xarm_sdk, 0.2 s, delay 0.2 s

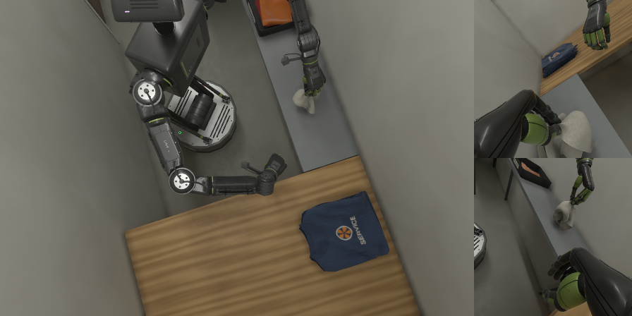R 545 -233 106, 0 0 -100, 20 98 0, 24, tips 15 27 125, 21 66 125, 4 66 125, -13 67 122, -28 68 109. L 570 115 161, 13 -11 -99, -74 65 -17, 0, tips 15 -37 125, 22 -50 126, 7 -50 127, -12 -48 122, -27 -49 109. Base. Camera 450 -398 1218, -5 12 -99, 92 40 0
right.set_servo_cartesian([545.1, -233.2, 105.9, -179.9, 0.0, 168.3])
right.set_gripper_position(217)
right.move_thumb(15.0, 26.9, 124.7)
right.move_index(20.9, 66.3, 125.1)
right.move_middle(4.0, 66.5, 125.1)
right.move_ring(-12.5, 66.8, 121.6)
right.move_little(-27.8, 68.4, 108.8)
left.set_servo_cartesian([569.8, 115.3, 160.9, -170.2, 0.1, -131.2])
left.set_gripper_position(0)
left.move_thumb(14.9, -37.5, 125.1)
left.move_index(21.6, -49.9, 125.5)
left.move_middle(6.6, -50.3, 127.1)
left.move_ring(-12.5, -47.9, 122.2)
left.move_little(-27.2, -49.2, 108.9)
base.move(0.0, 0.0, 0.0)

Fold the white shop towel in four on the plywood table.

right.set_servo_cartesian([545.3, -233.1, 105.8, -179.9, 0.0, 168.3])
left.set_servo_cartesian([570.3, 114.9, 217.0, -171.3, 0.0, -132.1])
left.move_thumb(20.2, -75.4, 105.6)
left.move_index(19.0, -28.9, 115.7)
left.move_middle(4.8, -36.8, 119.7)
left.move_ring(-12.2, -46.7, 121.6)
left.move_little(-27.2, -49.4, 108.8)
